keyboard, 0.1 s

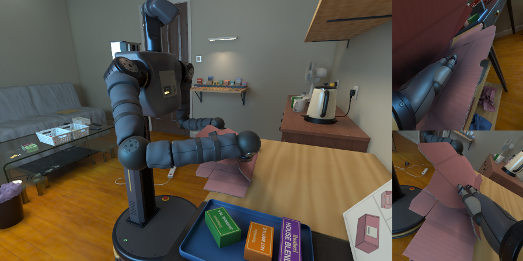R 123 381 667, -21 96 19, 34 -11 93, 34, tips 56 104 74, 28 147 91, 5 158 95, -18 145 98, -40 123 85. L 140 446 866, 4 94 -33, -32 32 89, 30, tips 55 -104 74, 26 -143 97, 4 -153 102, -18 -145 97, -40 -123 85. Base. Camera 1154, 0 31 95, 100 1 0

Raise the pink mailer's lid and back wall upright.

R> a1 f1 w1 x14 L> x15
